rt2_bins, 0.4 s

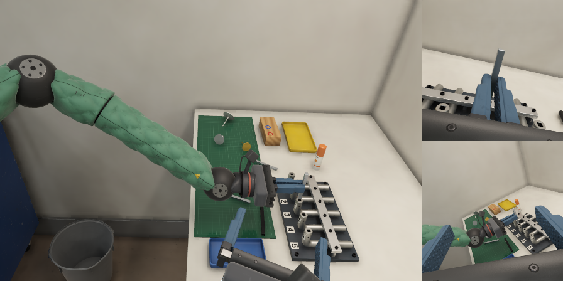R 558 -459 357, 96 25 -7, 24 -96 -13, 110. L 914 -402 134, 55 -84 0, -84 -55 0, 7. Camera 231 -529 750, 69 41 -60, 54 -84 5

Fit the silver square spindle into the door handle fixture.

0 128 128 128 128 128 128 0 135 128 117 128 128 128 255
